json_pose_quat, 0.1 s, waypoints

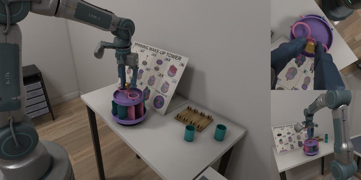R 480 24 979, -1 0 -100, -55 83 0, 27. Base. Camera 98 -618 1370, 49 72 -49, 82 -57 -2
{"arm": {"position": [0.480, 0.024, 0.979], "rotation": [0.002, 0.289, -0.957, -0.001], "gripper": 0.027}, "base": [0.000, 0.000, 0.000]}

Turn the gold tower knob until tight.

{"arm": {"position": [0.487, 0.027, 0.979], "rotation": [0.003, 0.053, -0.999, -0.004], "gripper": 0.000}}
